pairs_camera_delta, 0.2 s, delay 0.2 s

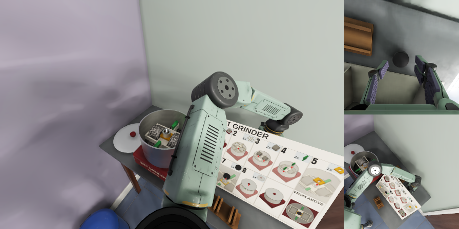R 444 191 602, 0 79 62, 95 19 -23, 65. Base. Camera 581, 0 -78 -62

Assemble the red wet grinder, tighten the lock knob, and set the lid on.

position x=-1 y=+2 z=+4 | base forward=+0 left=+0 turn_left=+0.0
